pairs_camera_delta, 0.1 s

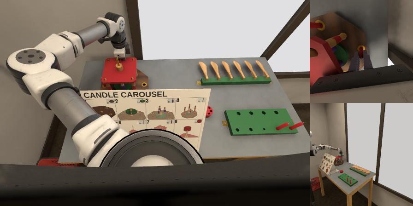R -162 -208 784, -1 50 87, -4 -87 50, 13. Base. Head -2 60. Camera 653, 0 -50 -87

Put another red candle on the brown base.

position x=+0 y=+1 z=+1 rotation rx=+0.2 ry=+0.0 rz=+0.0 grip=-13 | base forward=+0 left=+0 turn_left=+0.0
